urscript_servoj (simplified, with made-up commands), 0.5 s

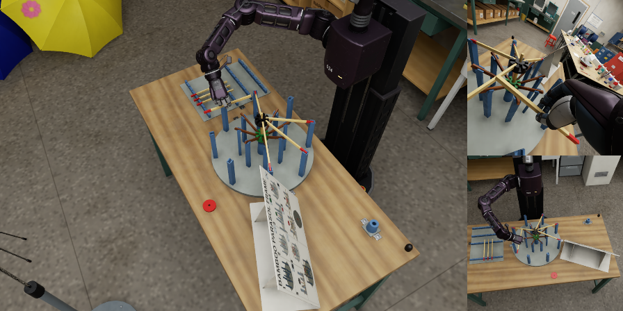R joints 105 45 -115 78 140 -61 -51, 529 -156 228, -19 6 -98, 33 94 0, 3, tips 13 31 104, 20 46 105, 6 47 105, -8 34 52, -18 34 46. Torso joints 661. Base. Camera 1003 772 1310, -27 -52 -81, -85 53 -6
servoj([1.8361, 0.7815, -2.0098, 1.3530, 2.4452, -1.0594, -0.8877])
rq_move(246)
set_thumb([0.013, 0.031, 0.104])
set_index([0.020, 0.046, 0.105])
set_middle([0.006, 0.047, 0.105])
set_ring([-0.008, 0.034, 0.052])
set_little([-0.018, 0.034, 0.046])
set_torso([0.661])
set_base([0.000, 0.000, 0.0000])

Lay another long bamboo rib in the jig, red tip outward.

servoj([1.8037, 0.5726, -1.9694, 1.2554, 2.4433, -0.9845, -0.6351])
rq_move(255)
set_thumb([0.014, 0.035, 0.103])
set_index([0.019, 0.044, 0.104])
set_middle([0.005, 0.045, 0.104])
